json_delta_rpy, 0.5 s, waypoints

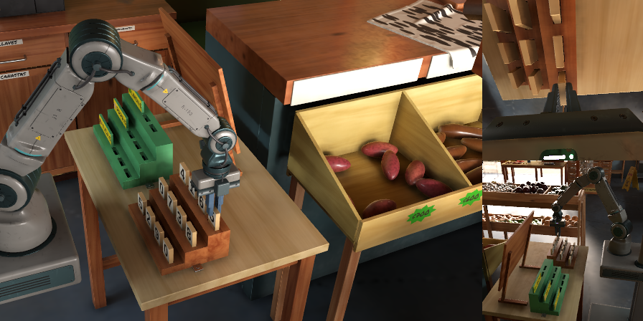R 515 -102 141, -1 -1 -100, 100 4 -1, 11. Base. Camera 44 -1117 1103, 38 72 -58, 90 -42 7

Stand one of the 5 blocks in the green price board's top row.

{"arm": {"position": {"x": -2.2, "y": 44.0, "z": 87.8}, "rotation": {"roll": 0.0, "pitch": -0.1, "yaw": 0.0}, "grip": 0.00}}
